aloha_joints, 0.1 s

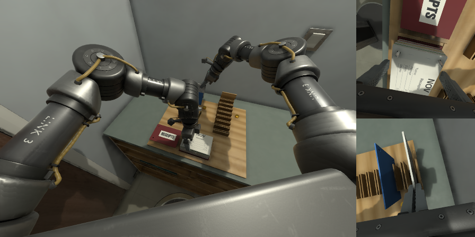R joints 98 24 -122 45 -47 38 68, 741 -286 140, 22 38 -90, 87 -50 0, 3. L joints 100 -18 -113 87 -56 12 -104, 409 -134 77, -7 -12 -99, 86 -50 0, 110. Torso joints 801. Base. Camera 125 -14 611, 62 -11 -78, -18 -98 0
[1.737, -0.307, -1.980, 1.518, -0.984, 0.216, -1.807, 1.00, 1.705, 0.414, -2.137, 0.794, -0.816, 0.670, 1.185, 0.03, 0.801, 0.000, 0.000, 0.000]

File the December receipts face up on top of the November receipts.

[1.754, -0.295, -1.964, 1.549, -0.985, 0.199, -1.791, 1.00, 1.716, 0.416, -2.135, 0.800, -0.823, 0.670, 1.185, 0.00, 0.801, 0.000, 0.000, 0.000]
